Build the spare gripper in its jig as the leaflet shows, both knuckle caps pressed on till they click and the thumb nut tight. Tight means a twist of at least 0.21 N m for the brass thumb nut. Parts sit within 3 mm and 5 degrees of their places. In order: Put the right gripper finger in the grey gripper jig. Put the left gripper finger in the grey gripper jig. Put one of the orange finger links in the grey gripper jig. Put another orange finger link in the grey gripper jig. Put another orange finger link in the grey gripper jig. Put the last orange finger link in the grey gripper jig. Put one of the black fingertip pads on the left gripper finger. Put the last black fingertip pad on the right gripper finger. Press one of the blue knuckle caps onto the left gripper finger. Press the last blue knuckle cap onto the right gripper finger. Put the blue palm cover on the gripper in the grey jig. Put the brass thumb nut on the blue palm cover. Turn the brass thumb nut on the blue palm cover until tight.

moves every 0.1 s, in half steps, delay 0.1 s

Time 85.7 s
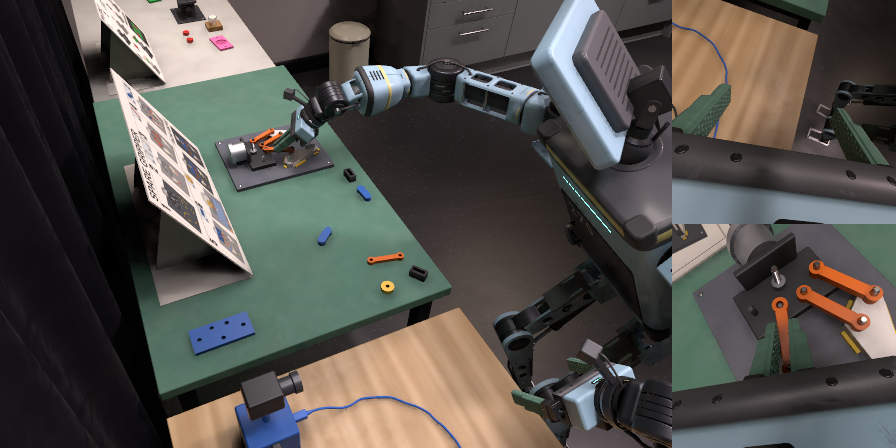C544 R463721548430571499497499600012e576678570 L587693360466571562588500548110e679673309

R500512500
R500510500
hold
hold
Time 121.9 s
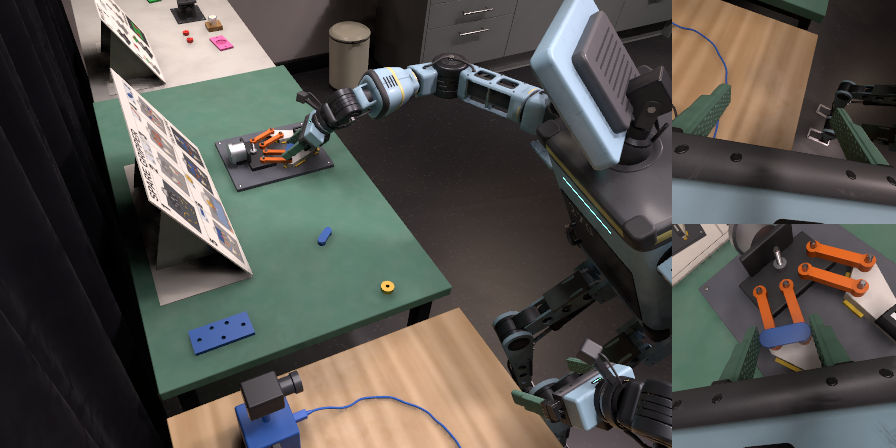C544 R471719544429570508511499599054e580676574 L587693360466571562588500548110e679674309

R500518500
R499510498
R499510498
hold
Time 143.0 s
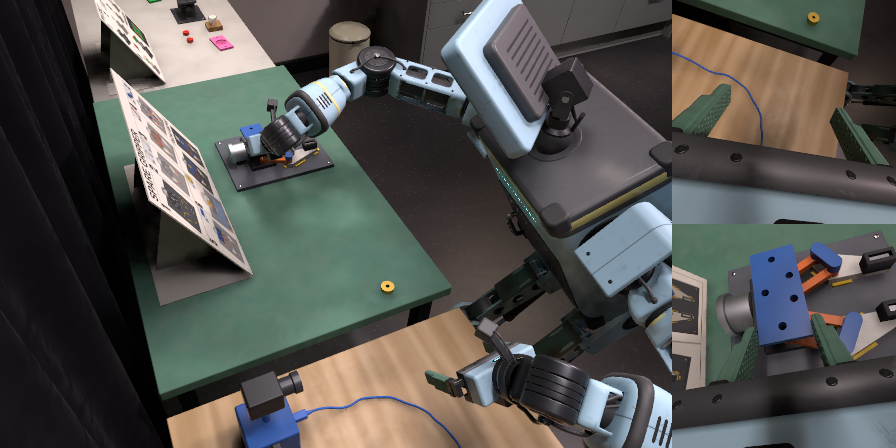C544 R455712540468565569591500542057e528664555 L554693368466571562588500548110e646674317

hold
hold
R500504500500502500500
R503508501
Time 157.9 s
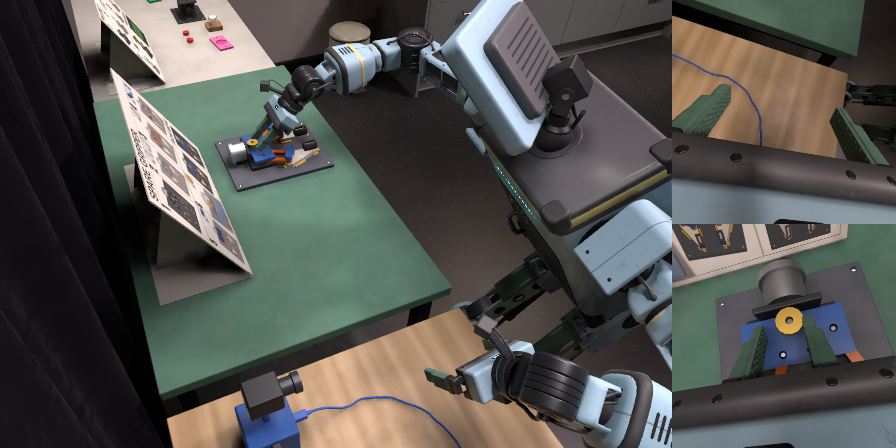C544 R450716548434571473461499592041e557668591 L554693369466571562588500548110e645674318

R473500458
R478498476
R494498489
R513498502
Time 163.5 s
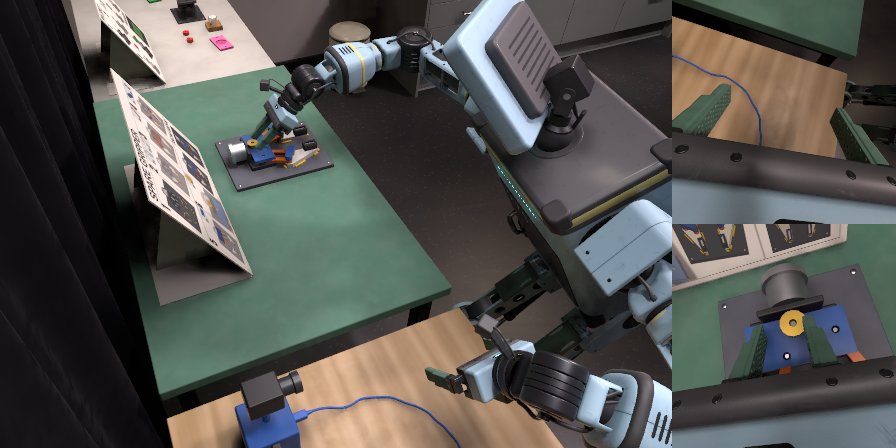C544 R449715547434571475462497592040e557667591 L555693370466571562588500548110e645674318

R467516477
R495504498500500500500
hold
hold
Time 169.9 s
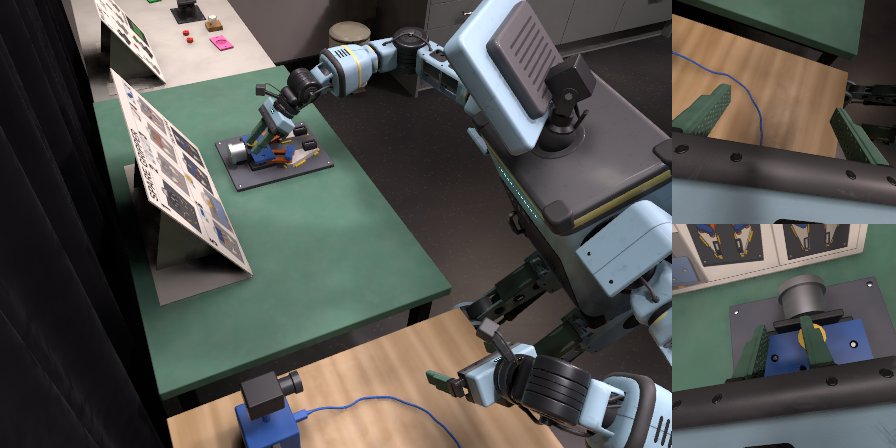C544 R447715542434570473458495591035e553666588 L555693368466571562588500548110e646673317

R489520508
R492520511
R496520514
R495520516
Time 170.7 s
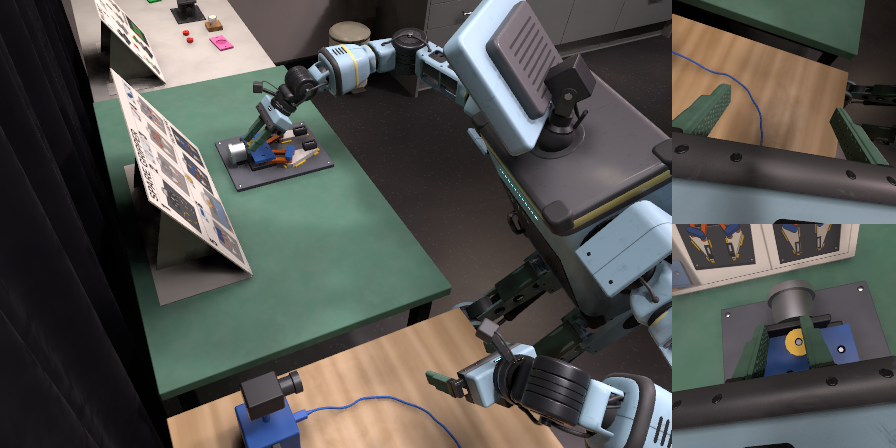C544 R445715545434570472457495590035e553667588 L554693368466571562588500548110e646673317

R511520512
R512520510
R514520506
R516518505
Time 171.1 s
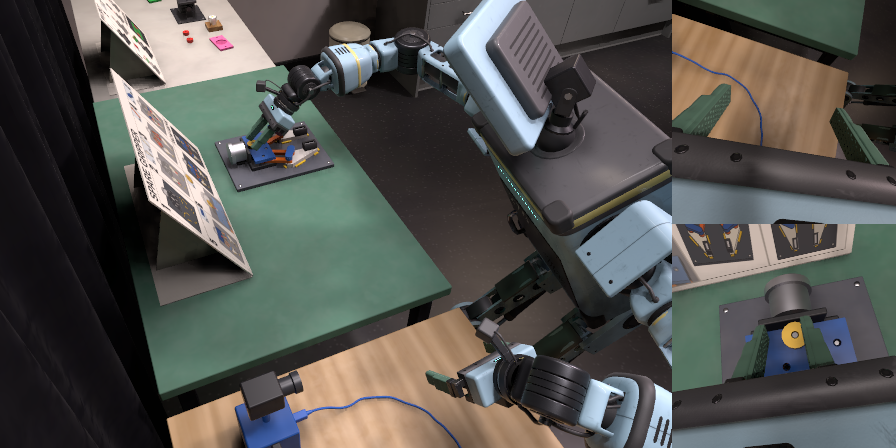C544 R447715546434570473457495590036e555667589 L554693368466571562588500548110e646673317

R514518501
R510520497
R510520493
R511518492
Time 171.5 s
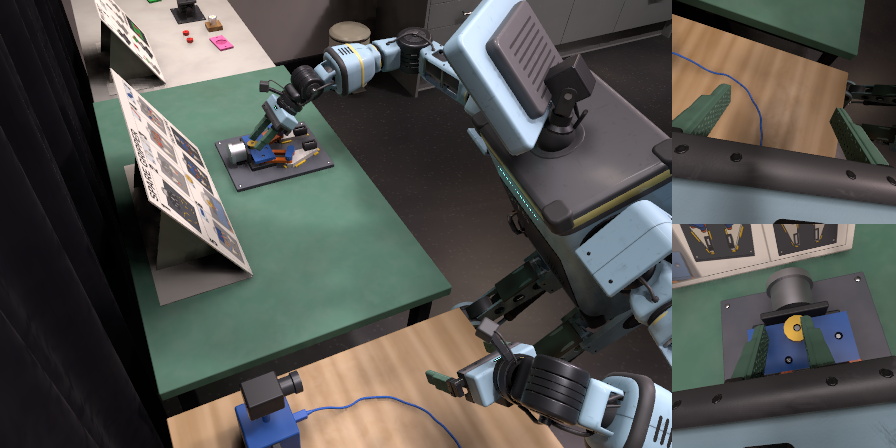C544 R449715546434570473458495590036e557667591 L554693368466571562588500548110e646673317

R509518491
R505518488
R501518486
R499518485
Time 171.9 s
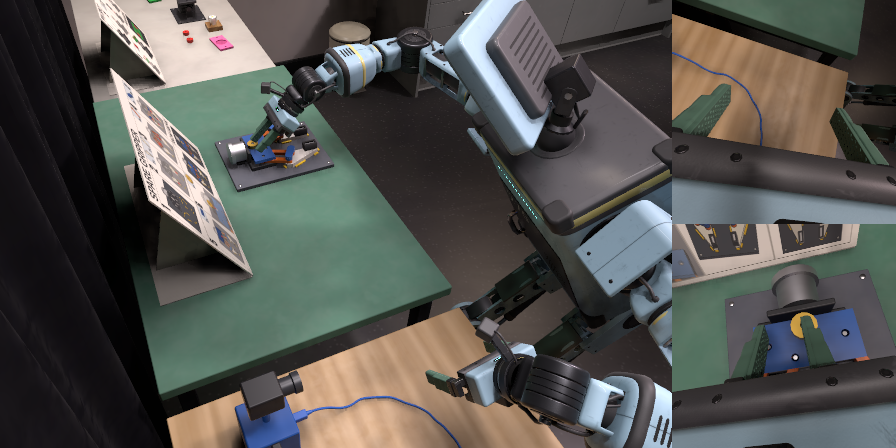C544 R450715544434570473458495591036e557667591 L555693368466571562588500548110e646673317

R496518488
R493518490
R488518490
R486520491
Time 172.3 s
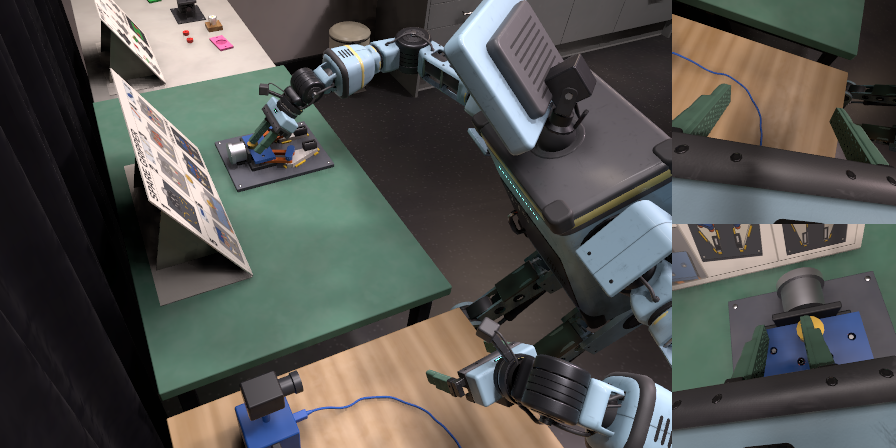C544 R449715542434570473458495591036e555667590 L555693368466571562588500548110e646673317

R487520498
R490520503
R488518504
R488518507
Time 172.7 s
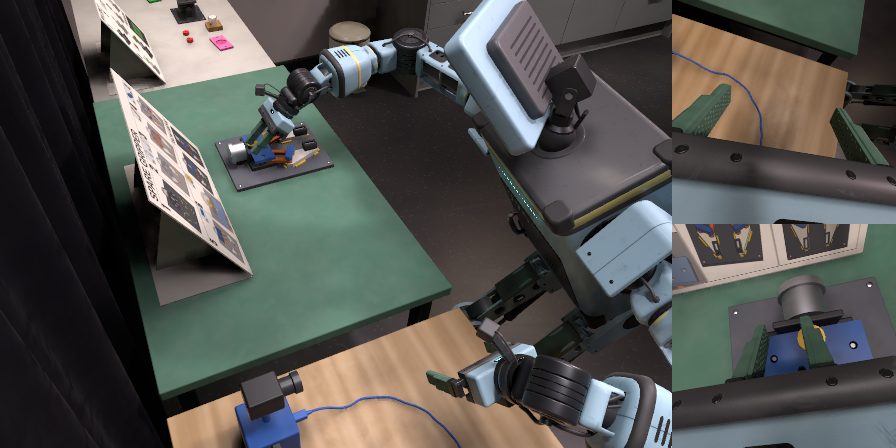C544 R447715542434570473458495591035e553667588 L555693368466571562588500548110e646673317

R491520509
R495520512
R495520516
R497518520
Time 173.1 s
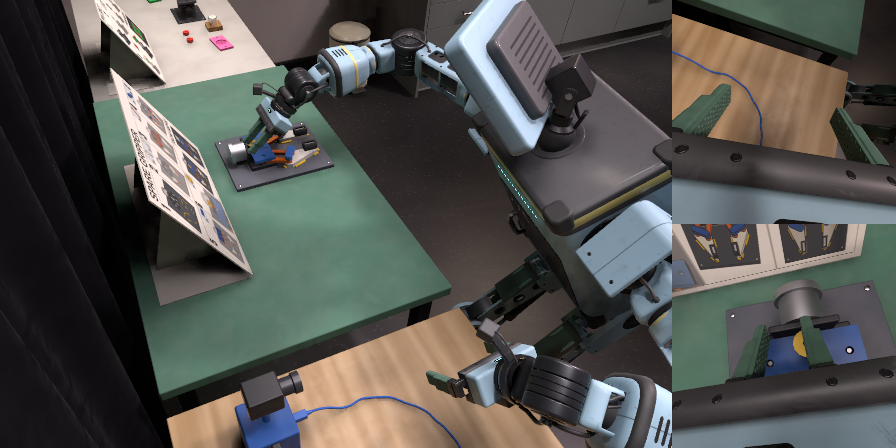C544 R445715543434570472457495590035e552667587 L555693368466571562588500548110e646673317

R503520519
R507518517
R510518515
R507518510
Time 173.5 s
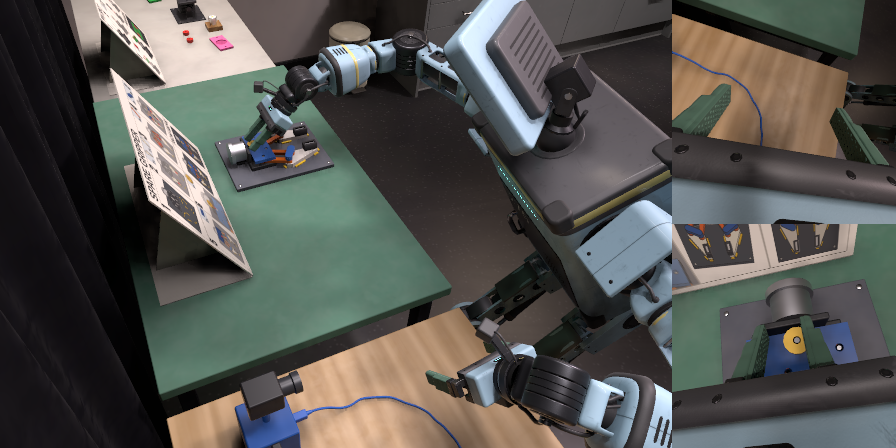C544 R446715545434570473458495590036e554668588 L555693368466571562588500548110e646673317

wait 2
R503518505
hold
R507514512500500491500
R515506524497494486500
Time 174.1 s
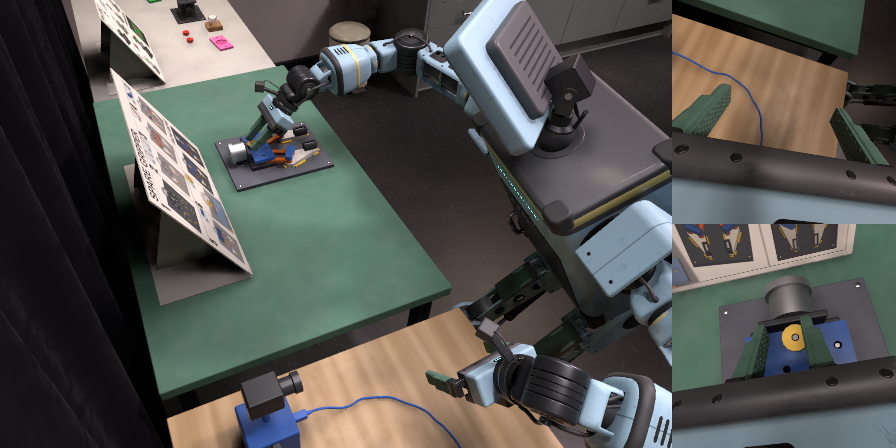C544 R446715546434570472457495590036e554668589 L554693368466571562588500548110e646673317

R515500528501484477500
R509500520511468469500e462482468 Le500502500
R500498504519458467500
R497500495522454470500
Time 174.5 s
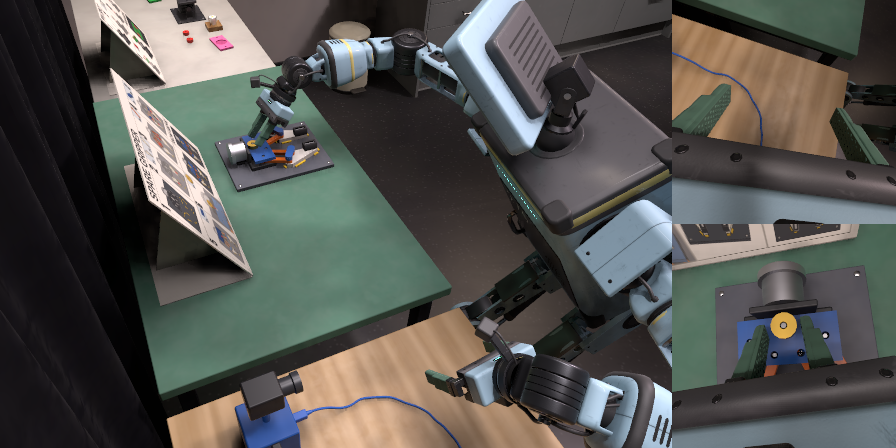C544 R448715550449580467446500584036e552666587 L554693369466571562588500548110e646673317

R500504496519464476500
R500504500511482487500
hold
hold
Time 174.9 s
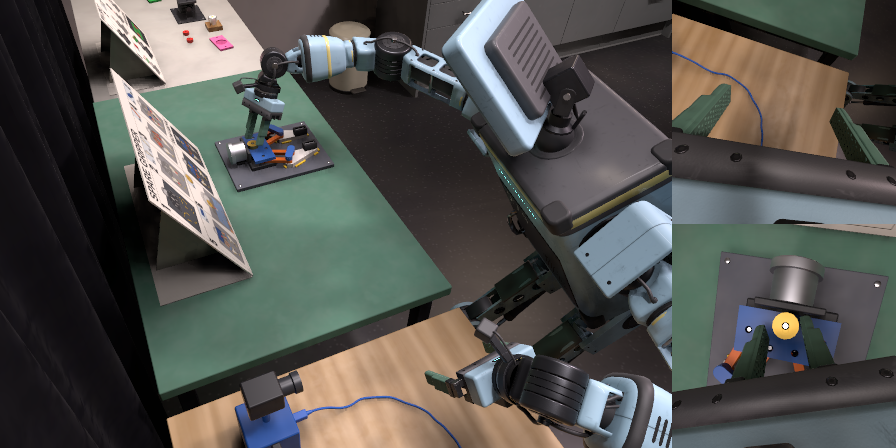C544 R448715550472591468426501568036e540664575 L554693368466571562588500548110e646673317

hold
hold
hold
R501500502
hold
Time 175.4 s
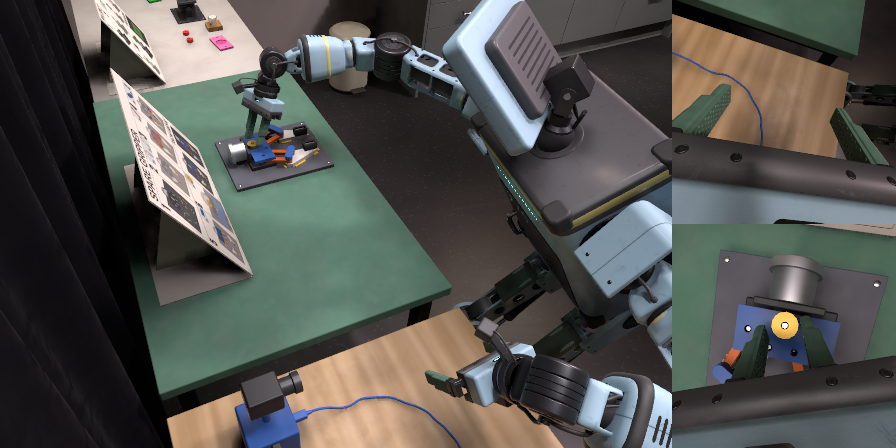C544 R448715550472591469426501568036e540664575 L554693368466571562588500548110e646673317

R501500502
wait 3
R499502498
R498502496499500503500
R499506498
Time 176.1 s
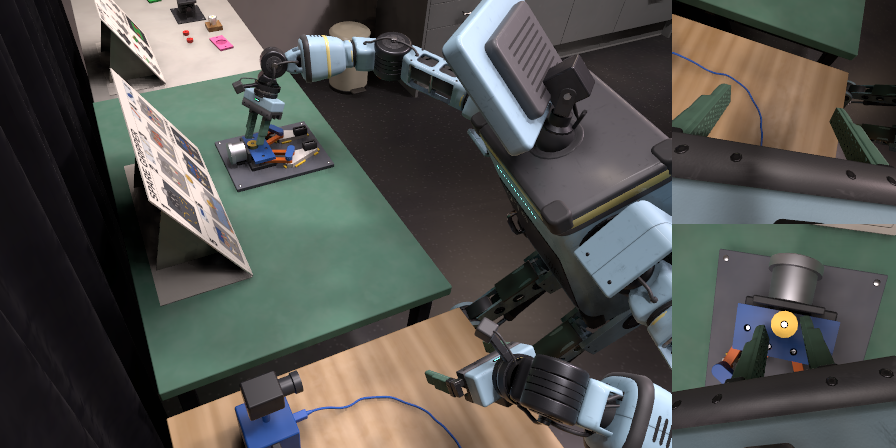C544 R448716550472591469426501568036e540664575 L554693368466571562588500548110e646673317

R500510500
R500512500
R500512500
R500510500
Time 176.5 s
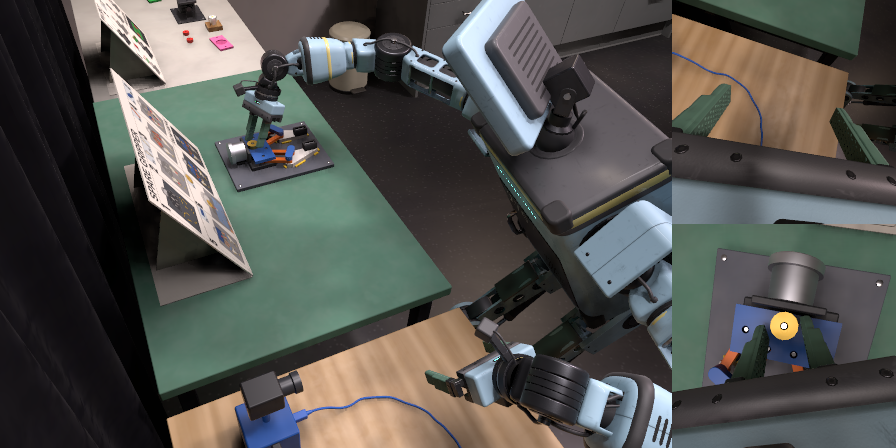C544 R448718550471590469426500568036e541665576 L554693368466571562588500548110e646673317

hold
hold
hold
R500500500500500500464
hold
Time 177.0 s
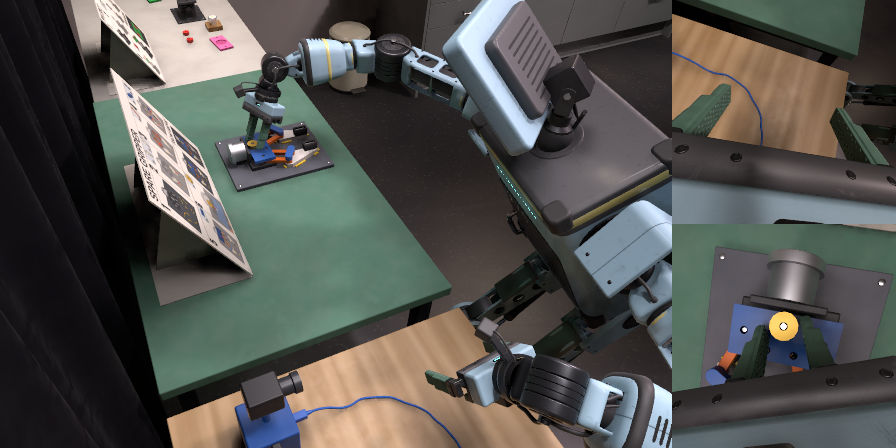C544 R448719550471590469426500568036e541665576 L554693368466571562588500548110e646673317

hold
hold
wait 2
R502500499500512500500
R502500499500526500500
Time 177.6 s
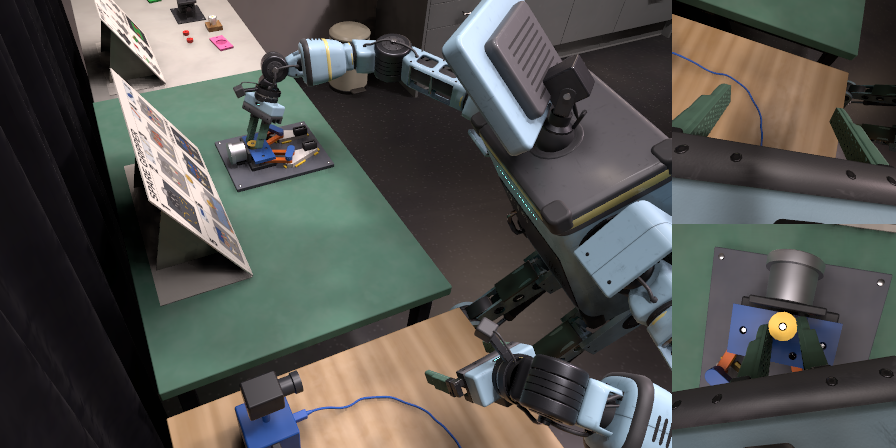C544 R448719550471590469427500569028e541665576 L554693369466571562588500548110e646673317

R502500499499532498500
R503502496499536498500
R503502496499538498500
R503502496499538498500
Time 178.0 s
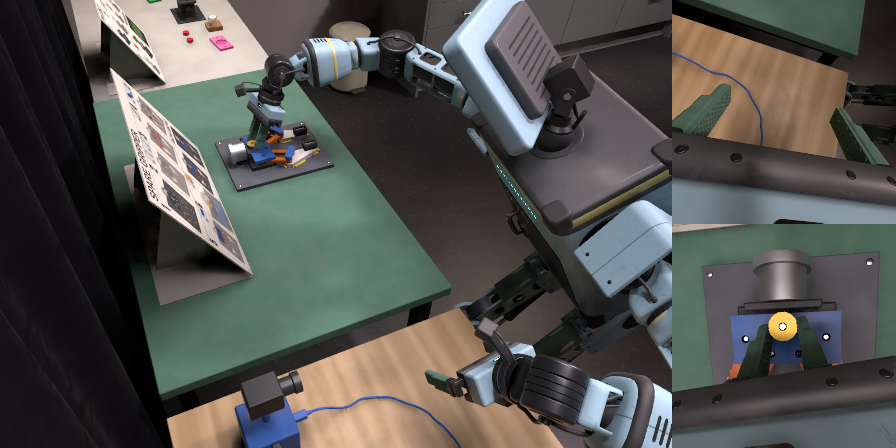C544 R448718550464590477446500584028e543664578 L554693369466571562588500548110e646673317

R503502496499538498500
R503502496499538498500
R503502496499538498500e497484495
R503502496499536498500
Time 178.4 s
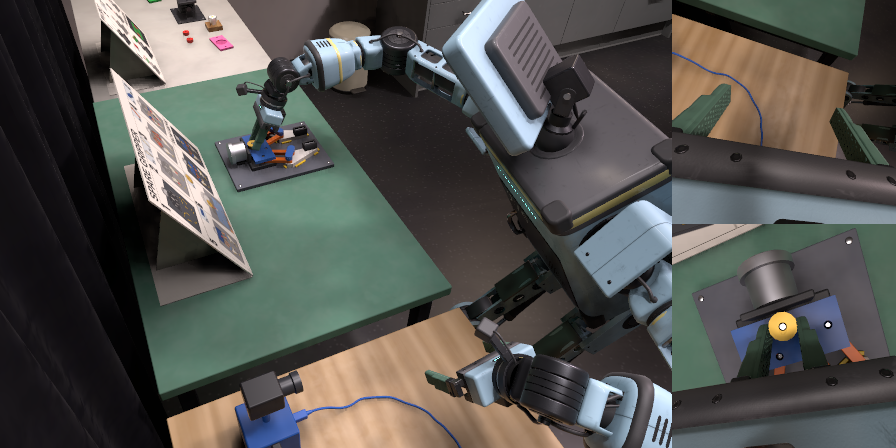C544 R448718550459590488472500596028e545662579 L554693369466571562588500548110e646673317

R503502496499534498500
R503502496499530498500
R503502496499518498500
hold
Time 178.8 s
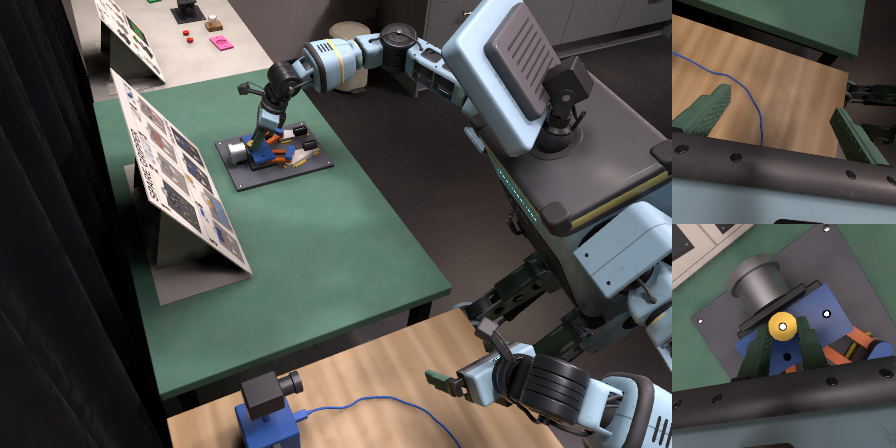C544 R448718550457590498495499600028e544660578 L554693369466571562588500548110e646674317

hold
R500500500500500500500
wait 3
R500500500500500500515
R500500500500500500508
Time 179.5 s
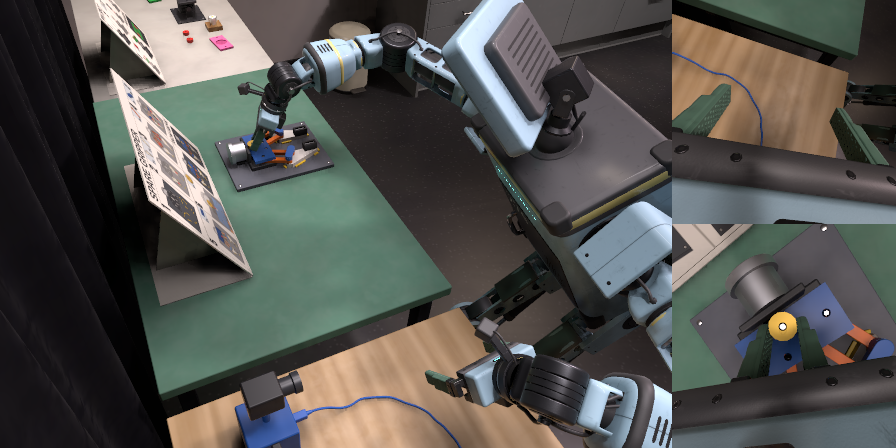C544 R448718550457590499496499600028e544659578 L554693368466571562588500548110e646674317

hold
hold
R500500500500498500500
R502500499499478498500
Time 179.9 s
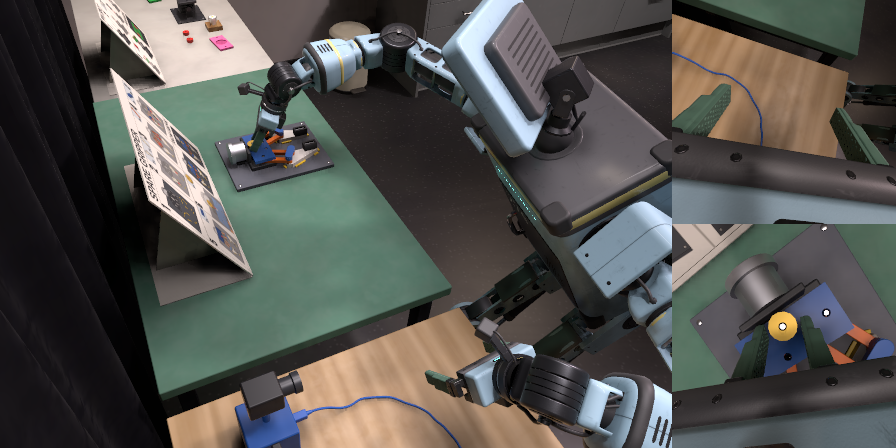C544 R448718550457590499495499600036e544659578 L554693368466571562588500548110e646674317

R503500501499452498500
R501502502499434498500
R499502503498428501500
R499500503499430503500
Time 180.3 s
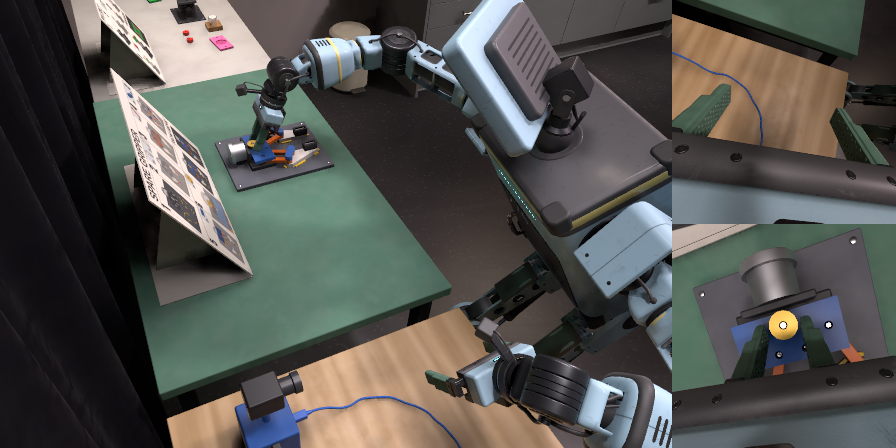C544 R448719550462591483459500591036e544662579 L554693369466571562588500548110e646674317

R499500503501434502500
R500500500500454500500
hold
R500500500500496500500
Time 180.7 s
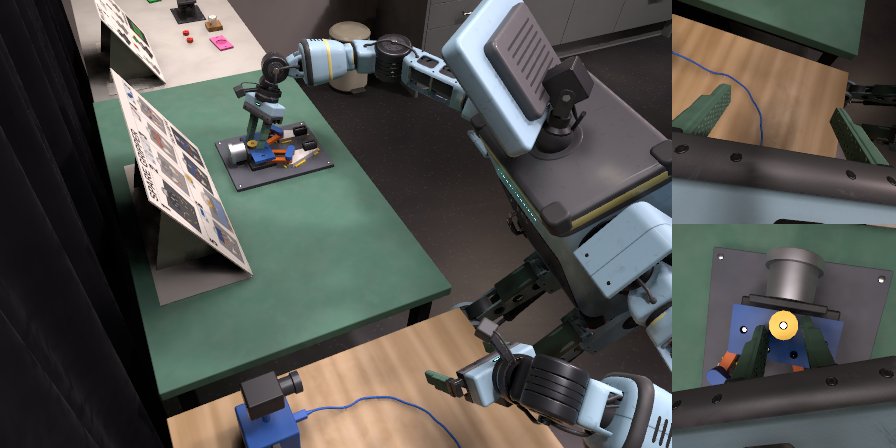C544 R448719550471591469427500568036e541666576 L554693368466571562588500548110e646674317

hold
R500500500
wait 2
R500500500500500500464
hold
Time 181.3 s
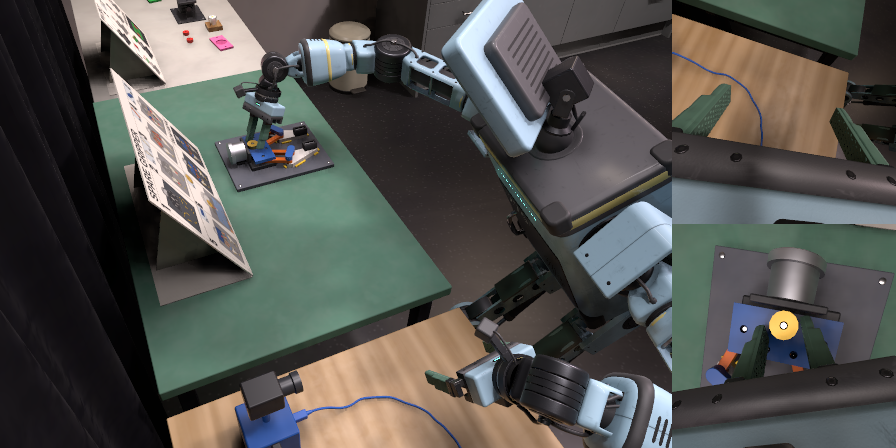C544 R448719550472591469426500568036e541666576 L554693368466571562588500548110e646674317

R501500497500500500500
hold
hold
hold
R502500499500512500500
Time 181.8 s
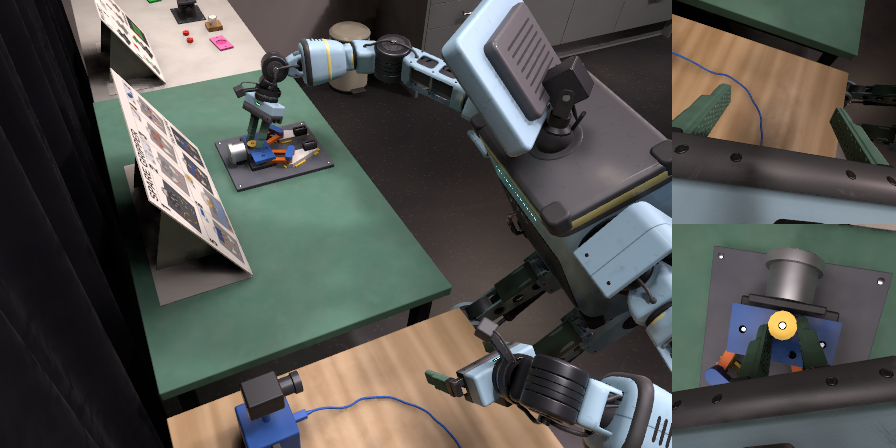C544 R448719550471591469427500568028e541666576 L554693369466571562588500548110e646674317

R504500498500526500500
R503500496500534500500
R501500497499536498500e511484508
R501500497499538498500
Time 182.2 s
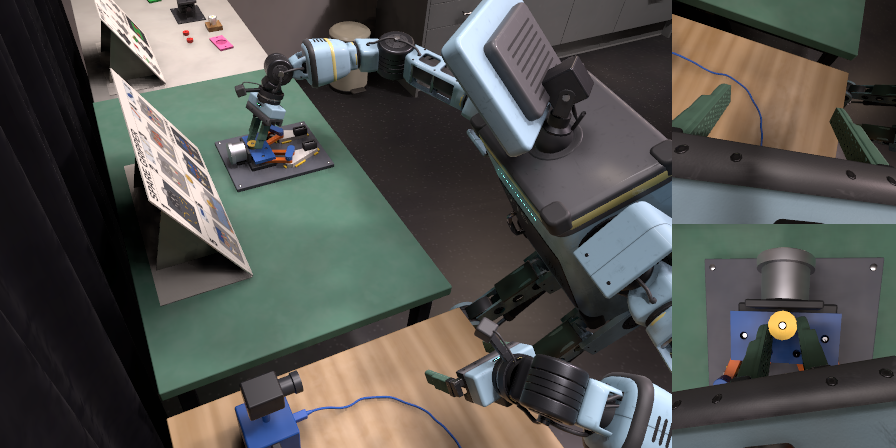C544 R448719550465590475440499580028e543665578 L554693369466571562588500548110e646674317

R501500497499538498500
R501500497499528498500
R501500497499520498500
R502500499499516498500
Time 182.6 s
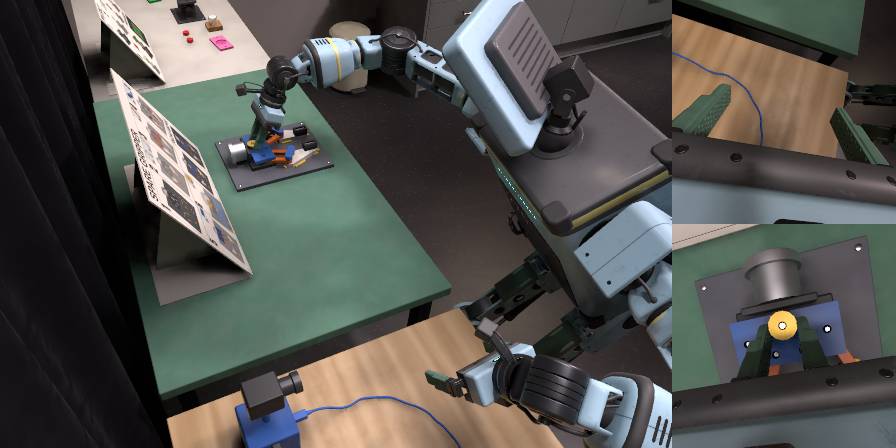C544 R448719550461591483459500591028e544662579 L554693368466571562588500548110e646674317

R502500499500514500500
R501500497500514500500
R501500497499516498500
R501500497499516498500
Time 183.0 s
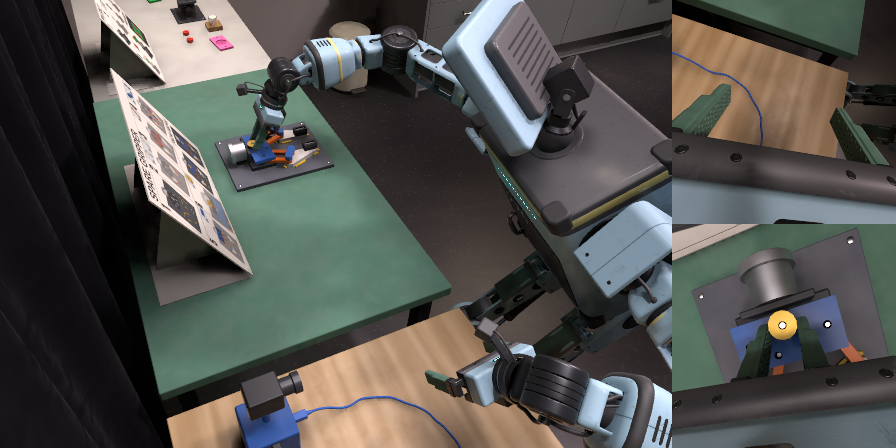C544 R448719550459591487469499595029e545662579 L554693369466571562588500548110e646674317

R501500497500514500500
R501500497498514501500
R501500497497514499500
R501500497499514498500
